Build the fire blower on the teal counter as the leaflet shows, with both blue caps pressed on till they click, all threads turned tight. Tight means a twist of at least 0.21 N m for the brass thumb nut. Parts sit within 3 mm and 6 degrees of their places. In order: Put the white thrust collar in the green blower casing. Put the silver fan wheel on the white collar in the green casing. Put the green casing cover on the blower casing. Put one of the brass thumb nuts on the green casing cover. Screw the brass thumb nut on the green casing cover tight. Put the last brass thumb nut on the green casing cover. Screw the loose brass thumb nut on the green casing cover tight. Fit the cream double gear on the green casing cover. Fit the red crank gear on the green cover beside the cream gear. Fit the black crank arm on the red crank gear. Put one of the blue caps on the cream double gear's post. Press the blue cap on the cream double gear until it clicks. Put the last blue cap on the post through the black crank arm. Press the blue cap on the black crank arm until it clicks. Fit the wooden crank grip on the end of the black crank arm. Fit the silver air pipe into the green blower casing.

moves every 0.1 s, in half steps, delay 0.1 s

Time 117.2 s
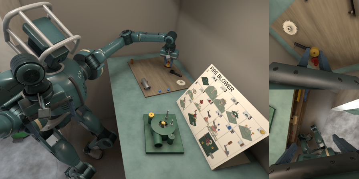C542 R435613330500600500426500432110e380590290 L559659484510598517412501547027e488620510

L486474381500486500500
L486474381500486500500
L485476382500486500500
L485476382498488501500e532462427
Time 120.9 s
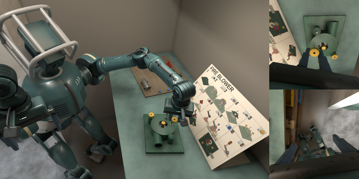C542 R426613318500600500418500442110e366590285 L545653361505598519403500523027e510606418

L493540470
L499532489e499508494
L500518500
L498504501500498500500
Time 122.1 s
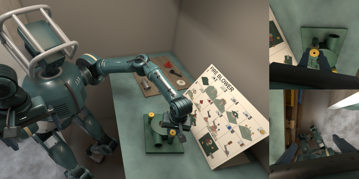C542 R426613318500600500418500442110e366590285 L544664354506598518402502521027e509611413

L500512500
L500512500
L500510500
hold
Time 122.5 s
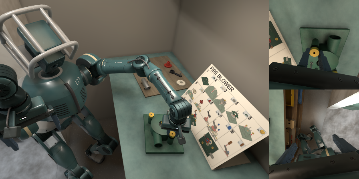C542 R426613318500600500418500442110e366590285 L544667354506598518402502521027e510612413

hold
L503502501500534500500
L504502500500570500500
L504502500500584500500e508494529
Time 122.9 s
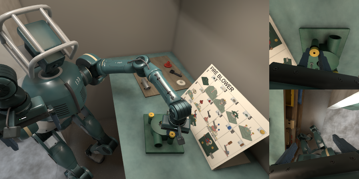C542 R426613318500600500418500442110e366590285 L544667354507598517404502529027e510612413

L504502500500586500500
L503502501500586500500
L502502499500584500500e508496534
L502502499500584500500
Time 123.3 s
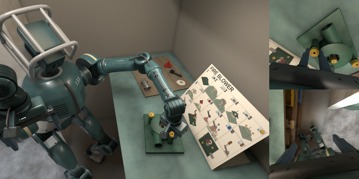C542 R426613318500600500418500442110e366590285 L545667354516598510440502580027e512612419

L502502499498584501500
L502502499498586501500
L500502500499586498500e510506533
L500500500499584498500
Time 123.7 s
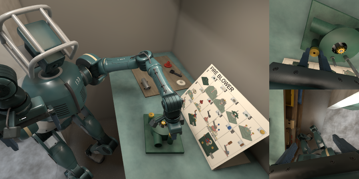C542 R426613318500600500418500442110e366590285 L545667353518598500489502599027e514612426

L500500500500584500500
L500500500500586500500e506510524
L499500503500586500500
L499500503500584500500
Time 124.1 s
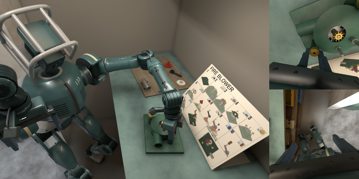C542 R426613318500600500418500442110e366590285 L545667352515598488556502583027e516614431

L499500503501584502500
L499500503501584502500
L499500503500584500500e503510496
L499500503500584500500
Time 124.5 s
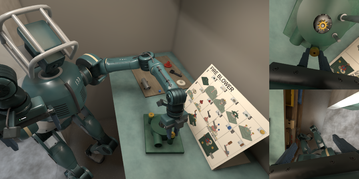C542 R426613318500600500418500442110e366590285 L544667352505598482594502534027e517618433

L500500504500586500500
L500500504500586500500
L500500504500584500500
L502500504500584500500e494502471
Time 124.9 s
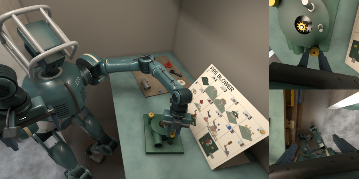C542 R426613318500600500418500442110e366590285 L543668352493598483596502473027e517621430

L502500504500584500500
L503500505500584500500
L503500505500584500500
L503500505499586498500
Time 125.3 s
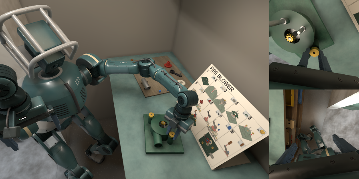C542 R426613318500600500418500442110e366590285 L543668352485598489569502427027e516622423

L505500504499586498500
L505500504499584498500e487494466
L505500504499584498500
L505500504499584498500
